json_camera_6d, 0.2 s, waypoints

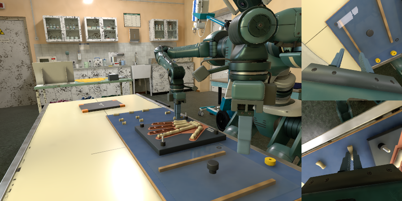R 130 75 967, 4 98 20, 20 19 -96, 10. L 181 79 387, 4 98 21, 41 -21 89, 46. Base. Camera 1034, -4 -98 -21
{"right": {"position": [0.130, 0.075, 0.967], "rotation": [0.979, -0.080, 0.186, 0.198, 0.191, -0.961], "gripper": 0.010}, "left": {"position": [0.181, 0.079, 0.387], "rotation": [-0.910, -0.051, 0.412, 0.413, -0.206, 0.887], "gripper": 0.046}, "base": [0.000, 0.000, 0.000]}

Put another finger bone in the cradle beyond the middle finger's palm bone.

{"right": {"position": [0.127, 0.062, 0.957], "rotation": [0.978, -0.081, 0.194, 0.207, 0.190, -0.960], "gripper": 0.008}, "left": {"position": [0.181, 0.079, 0.387], "rotation": [-0.910, -0.051, 0.412, 0.413, -0.206, 0.887], "gripper": 0.046}, "base": [0.000, 0.000, 0.000]}
